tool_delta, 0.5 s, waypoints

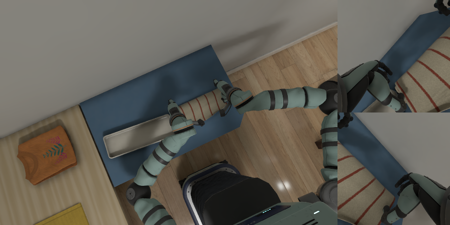R 220 1012 266, 0 100 0, -41 0 91, 36, tips 13 6 94, 13 72 95, 5 36 62. L 25 1013 177, 0 100 0, 42 0 -91, 36, tips 13 -6 94, 12 -72 95, 5 -37 62. Base. Camera 1845, 0 99 17, 100 0 0

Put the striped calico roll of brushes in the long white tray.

R495501517500500499494t500504496i500496496m500500500 L504500517500500500494t500496496i501504496m500501500 B500500500
